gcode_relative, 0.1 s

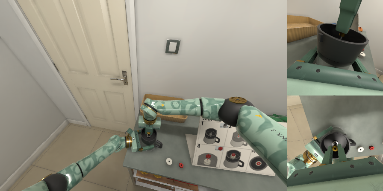R 432 -10 133, 1 0 -100, -5 -100 0, 17. L 434 -17 50, 29 -94 -20, -96 -29 1, 94. Base. Head 3 40. Camera 124 5 670, 76 4 -64, 5 -100 0

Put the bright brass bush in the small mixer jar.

T1 G91 G1 X0.1 Y0.0 Z-6.3 A0.0 B0.0 C0.0 S0.0
T2 G91 G1 X0.0 Y0.0 Z0.0 A0.0 B0.0 C0.0 S84.3
